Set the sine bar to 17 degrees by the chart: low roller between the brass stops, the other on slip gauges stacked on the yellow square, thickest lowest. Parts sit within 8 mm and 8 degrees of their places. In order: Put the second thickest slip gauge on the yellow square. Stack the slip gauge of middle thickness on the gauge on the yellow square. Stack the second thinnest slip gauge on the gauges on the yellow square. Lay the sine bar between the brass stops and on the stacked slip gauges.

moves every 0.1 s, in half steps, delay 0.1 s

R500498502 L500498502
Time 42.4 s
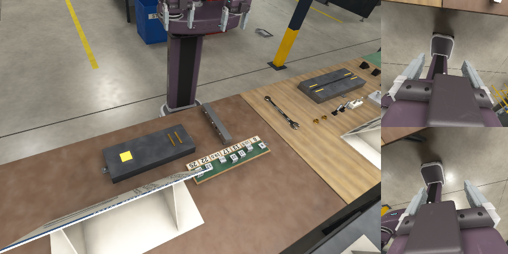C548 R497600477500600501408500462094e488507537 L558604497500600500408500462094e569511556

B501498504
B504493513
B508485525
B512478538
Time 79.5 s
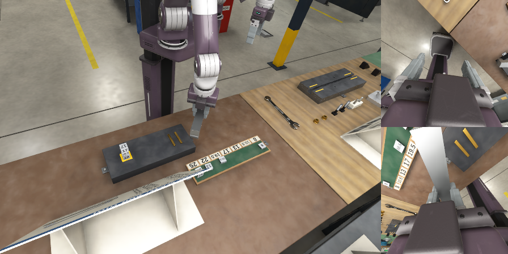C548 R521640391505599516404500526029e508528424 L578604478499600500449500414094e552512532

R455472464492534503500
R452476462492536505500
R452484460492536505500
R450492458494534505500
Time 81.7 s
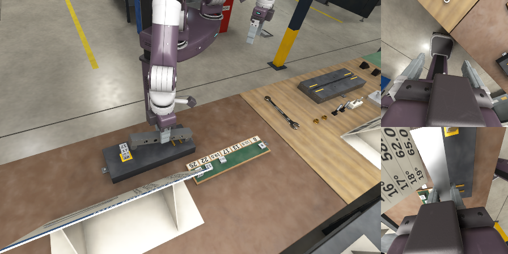C548 R489643366500600500454500589029e491535415 L579604478499600500449500414094e552512532

R464524525
R477528516500500500500
R491528509
R498524504
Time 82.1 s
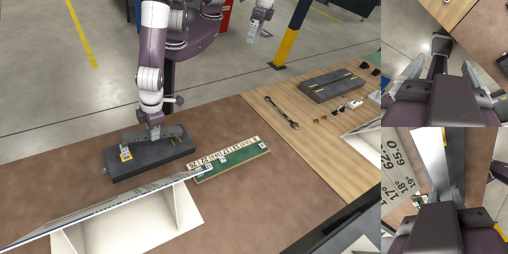C548 R481649371500600500454500589029e486536415 L578604478500600500449500414094e552512532

R500514502
R498506502
R498500504
hold
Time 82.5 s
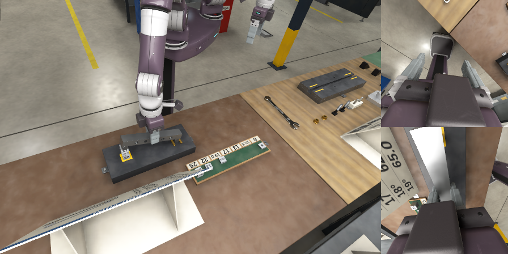C548 R481652371500600500454500589029e486538413 L578604478500600500449500414094e552512532

hold
R500502504500500500529
hold
hold
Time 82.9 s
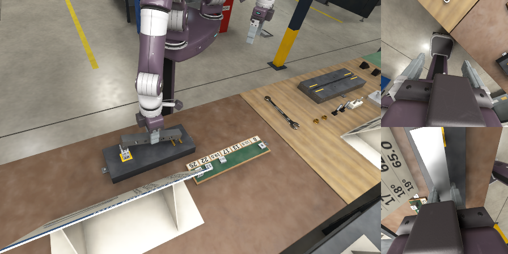C548 R481653371500600500454500589044e486538413 L578604478500600500449500414094e552512532

hold
R500496502
hold
hold
hold
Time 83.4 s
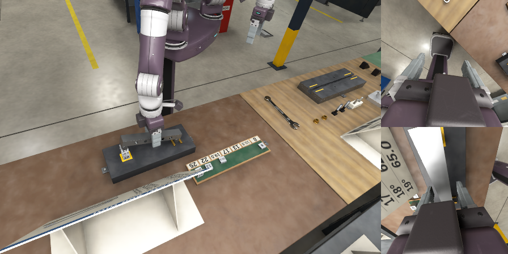C548 R481653371500600500454500589058e486539413 L578604478500600500449500414094e552512532

R498464502500500500536
R498428504
R500408504
R500404504
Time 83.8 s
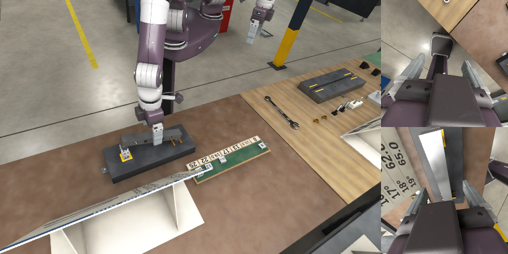C548 R481643371500600500454501589094e486534416 L578604478500600500449500414094e552512532

R498410504
R498428504
R500458502
R500484502
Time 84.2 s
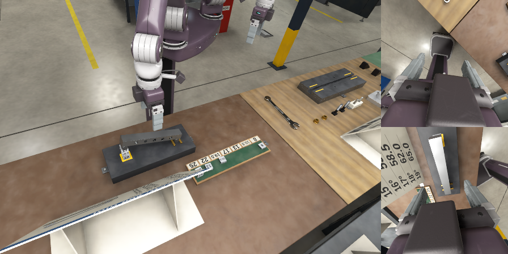C548 R481626371500600499454501589094e487524425 L578604478500600500449500414094e552512532

hold
hold
hold
hold
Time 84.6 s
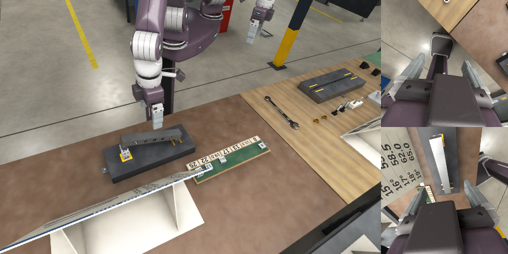C548 R481625371500600500454500589094e487524426 L578604478500600500449500414094e552512532

hold
hold
hold
hold
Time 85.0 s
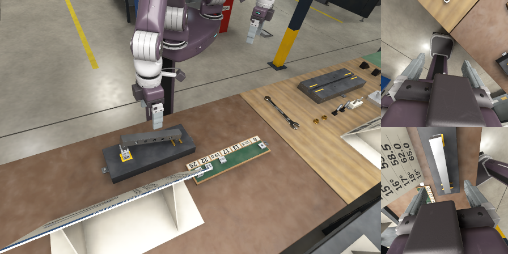C548 R481625371500600500454500589094e487524426 L578604478500600500449500414094e552512532

hold
hold
hold
hold
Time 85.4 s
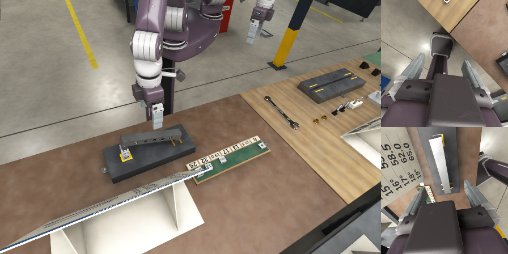C548 R481625371500600500454500589094e487524426 L578604478500600500449500414094e552512532

done
